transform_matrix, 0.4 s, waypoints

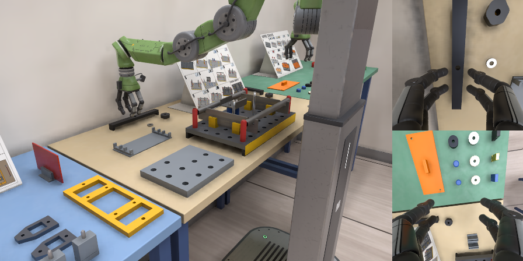R 254 -588 1051, 0 0 -100, -99 11 0, 87, tips 18 -52 147, 18 52 147, -18 52 147, -18 -52 147. L 606 253 911, -1 -1 -100, -100 2 1, 36, tips 18 26 146, 18 -26 146, -18 -26 146, -18 26 146. Base. Camera -372 1037 1322, 58 -72 -38, -78 -63 -1
right matrix: -0.108 -0.994 -0.001 0.254 -0.994 0.108 0.001 -0.588 -0.001 0.001 -1.000 1.051; gripper: 0.087; thumb: 0.018 -0.052 0.147; index: 0.018 0.052 0.147; middle: -0.018 0.052 0.147; ring: -0.018 -0.052 0.147
left matrix: -0.021 -1.000 -0.007 0.606 -1.000 0.021 -0.007 0.253 0.007 0.007 -1.000 0.911; gripper: 0.036; thumb: 0.018 0.026 0.146; index: 0.018 -0.026 0.146; middle: -0.018 -0.026 0.146; ring: -0.018 0.026 0.146
base: 0.000 0.000 0.000

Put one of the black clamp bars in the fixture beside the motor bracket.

right matrix: -0.108 -0.994 -0.001 0.254 -0.994 0.108 0.002 -0.588 -0.001 0.001 -1.000 1.051; gripper: 0.088; middle: -0.018 0.053 0.147
left matrix: -0.031 -1.000 0.005 0.605 -1.000 0.031 -0.006 0.250 0.006 -0.005 -1.000 0.884
